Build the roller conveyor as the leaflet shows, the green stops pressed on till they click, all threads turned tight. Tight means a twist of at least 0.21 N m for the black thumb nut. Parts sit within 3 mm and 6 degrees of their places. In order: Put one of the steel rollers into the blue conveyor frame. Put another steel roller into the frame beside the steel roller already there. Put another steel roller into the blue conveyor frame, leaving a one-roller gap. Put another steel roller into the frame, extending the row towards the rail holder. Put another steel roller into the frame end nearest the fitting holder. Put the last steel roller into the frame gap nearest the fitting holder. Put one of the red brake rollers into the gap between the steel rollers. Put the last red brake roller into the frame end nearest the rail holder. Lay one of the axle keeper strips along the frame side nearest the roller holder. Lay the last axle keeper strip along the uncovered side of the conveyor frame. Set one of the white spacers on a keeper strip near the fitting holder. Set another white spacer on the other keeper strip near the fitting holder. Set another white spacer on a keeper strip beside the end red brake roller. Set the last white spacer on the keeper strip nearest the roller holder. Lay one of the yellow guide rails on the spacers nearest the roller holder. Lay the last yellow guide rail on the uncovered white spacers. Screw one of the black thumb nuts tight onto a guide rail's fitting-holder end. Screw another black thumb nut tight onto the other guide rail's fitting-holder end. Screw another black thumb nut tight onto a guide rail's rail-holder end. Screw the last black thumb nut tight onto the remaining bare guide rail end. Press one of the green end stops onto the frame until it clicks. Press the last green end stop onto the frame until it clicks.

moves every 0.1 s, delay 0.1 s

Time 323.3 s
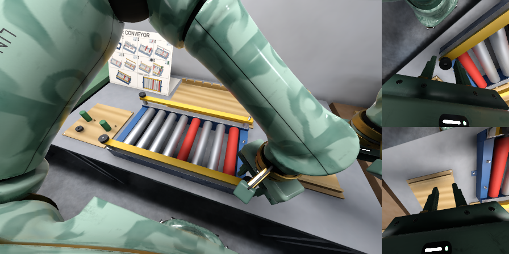C552 R581580282500600501405500531033e628509230 L540590272500600500445500583043e484497299 E517552

L500499499500453499460e500499499
L500500500500492499460
L499500500500532500471
L500500500500551500500
L500500499499555500500
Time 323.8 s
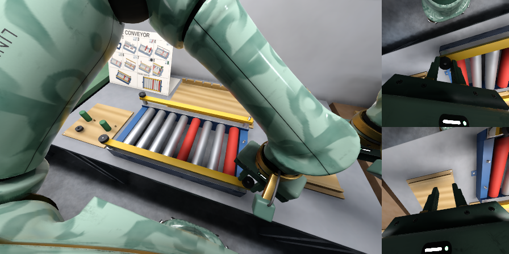C552 R581580282500600501405500531033e628509229 L539590272500600500449500586027e483502303 E517552

L501500499499556501500
L501500499500555501500
L501500499500555500500
L501500498499556500500
L501500498499556500500
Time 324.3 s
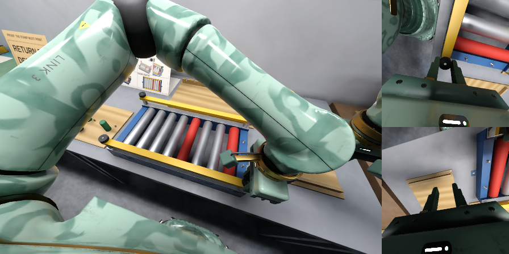C552 R581580282500600501405500531033e628509229 L539590273500600500547500588027e481516310 E517552

L501499498499556500500
L501499497499555500500e499529507
L501499497499556501500
L501499497499555501500
L500499497499555500500
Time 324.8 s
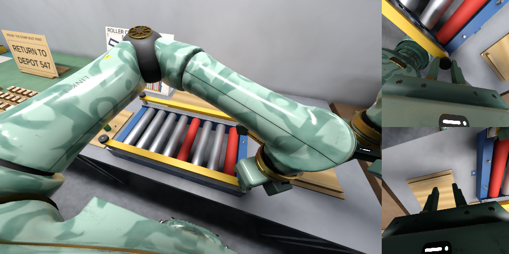C552 R581580282500600501405500531033e628509229 L540590273500600501600500505027e481529314 E517552

L500499497499556500500
L500499497499555501500e501527500
L500499497499555501500
L500499497499556501500
L500499497499555501500
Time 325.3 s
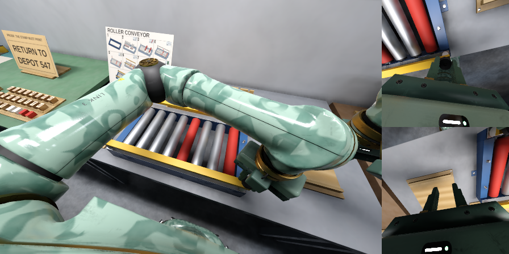C552 R581580282500600501405500531033e628509229 L540590273500600501564500423027e480541314 E517552

L499499497500556501500e503525495
L499499498500556501500
L499499498500556501500
L500499498500556501500
L500499499500551501500e502509497
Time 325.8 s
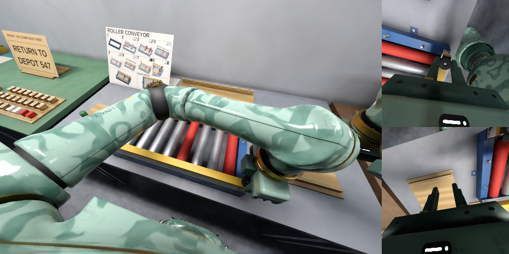C552 R581580282500600501405500531033e628509230 L539590272500600500466500406027e481553312 E517552

L500499499500532500500
hold
L500498499500502500500
hold
L500499499500496500516
